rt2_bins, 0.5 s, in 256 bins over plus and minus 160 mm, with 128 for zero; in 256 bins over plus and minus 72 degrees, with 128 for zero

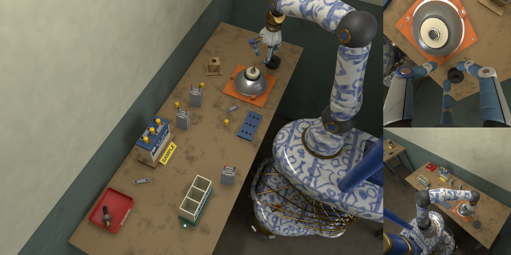R 399 -219 131, 1 0 -100, 39 -92 0, 43, tips 0 -31 146, 25 15 146, -25 14 146. Base. Camera 253 745 1043, 25 -47 -85, -90 -44 -2

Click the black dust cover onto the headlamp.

0 108 58 106 127 129 147 199 128 129 128 127 128 128 128 128 128 128 128 128
